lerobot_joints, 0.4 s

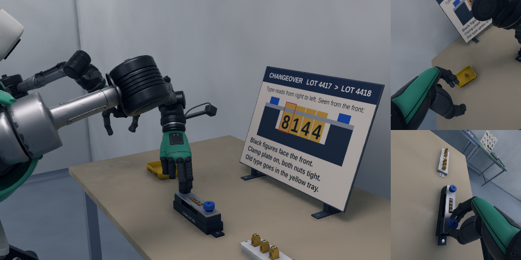R joints 115 8 -119 75 109 -107 171, 496 -84 68, 0 1 -100, -38 -93 -1, 18, tips 15 30 124, 24 63 126, 7 62 125, -10 43 56, -22 42 51. L joints 80 67 -56 136 63 -91 63, 437 184 165, 0 -1 -100, -100 -1 0, 51, tips 15 -14 124, 23 -80 126, 6 -79 125, -10 -40 66, -21 -39 59. Torso joints 231. Base. Camera 11 -1055 511, 46 85 -27, 87 -48 -4
{"right_j1.pos": 115.2, "right_j2.pos": 8.0, "right_j3.pos": -118.6, "right_j4.pos": 75.1, "right_j5.pos": 108.6, "right_j6.pos": -106.8, "right_j7.pos": 170.8, "right_grip.pos": 19, "right_thumb_x.pos": 14.9, "right_thumb_y.pos": 29.7, "right_thumb_z.pos": 124.1, "right_index_x.pos": 24.0, "right_index_y.pos": 62.6, "right_index_z.pos": 125.5, "right_middle_x.pos": 6.6, "right_middle_y.pos": 62.3, "right_middle_z.pos": 124.9, "right_ring_x.pos": -9.8, "right_ring_y.pos": 43.1, "right_ring_z.pos": 55.6, "right_little_x.pos": -21.8, "right_little_y.pos": 42.1, "right_little_z.pos": 50.8, "left_j1.pos": 80.0, "left_j2.pos": 66.6, "left_j3.pos": -56.4, "left_j4.pos": 135.6, "left_j5.pos": 63.4, "left_j6.pos": -91.0, "left_j7.pos": 63.1, "left_grip.pos": 53, "left_thumb_x.pos": 15.1, "left_thumb_y.pos": -13.9, "left_thumb_z.pos": 124.4, "left_index_x.pos": 23.3, "left_index_y.pos": -79.5, "left_index_z.pos": 125.6, "left_middle_x.pos": 6.0, "left_middle_y.pos": -79.4, "left_middle_z.pos": 125.5, "left_ring_x.pos": -10.1, "left_ring_y.pos": -40.2, "left_ring_z.pos": 65.8, "left_little_x.pos": -21.0, "left_little_y.pos": -39.4, "left_little_z.pos": 59.2, "t1.pos": 231.1, "forward.pos": 0.0, "left.pos": 0.0, "turn_left.pos": 0.0}

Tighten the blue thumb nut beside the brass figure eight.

{"right_j1.pos": 120.0, "right_j2.pos": 4.0, "right_j3.pos": -127.3, "right_j4.pos": 72.3, "right_j5.pos": 119.4, "right_j6.pos": -102.4, "right_j7.pos": 172.6, "right_grip.pos": 3, "right_thumb_x.pos": 18.7, "right_thumb_y.pos": 57.0, "right_thumb_z.pos": 113.1, "right_index_x.pos": 21.3, "right_index_y.pos": 47.2, "right_index_z.pos": 120.6, "right_middle_x.pos": 5.1, "right_middle_y.pos": 50.2, "right_middle_z.pos": 120.0, "right_ring_x.pos": -10.0, "right_ring_y.pos": 43.4, "right_ring_z.pos": 55.4, "right_little_x.pos": -21.5, "right_little_y.pos": 42.1, "right_little_z.pos": 50.8, "left_j1.pos": 80.8, "left_j2.pos": 66.9, "left_j3.pos": -57.4, "left_j4.pos": 135.6, "left_j5.pos": 63.5, "left_j6.pos": -90.5, "left_j7.pos": 63.3, "left_grip.pos": 53, "left_thumb_x.pos": 15.1, "left_thumb_y.pos": -14.0, "left_thumb_z.pos": 124.4, "left_index_x.pos": 23.3, "left_index_y.pos": -79.5, "left_index_z.pos": 125.6, "left_middle_x.pos": 6.0, "left_middle_y.pos": -79.5, "left_middle_z.pos": 125.4, "left_ring_x.pos": -10.1, "left_ring_y.pos": -40.3, "left_ring_z.pos": 65.5, "left_little_x.pos": -21.4, "left_little_y.pos": -39.4, "left_little_z.pos": 58.5, "t1.pos": 231.7, "forward.pos": 0.0, "left.pos": 0.0, "turn_left.pos": 0.0}
